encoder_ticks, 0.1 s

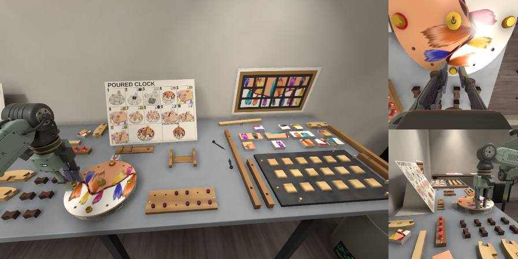R joints -92 100 80 89 -100 -100 89, 598 399 925, 0 0 -100, -100 -5 0, 25. Torso joints 615. Base. Camera 245 -2 1364, 83 -2 -55, -2 -100 0
997,3189,2962,3062,909,912,3057,25,615,0,0,2048

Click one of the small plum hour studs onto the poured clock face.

994,3205,2937,3076,890,891,3038,20,615,0,0,2048
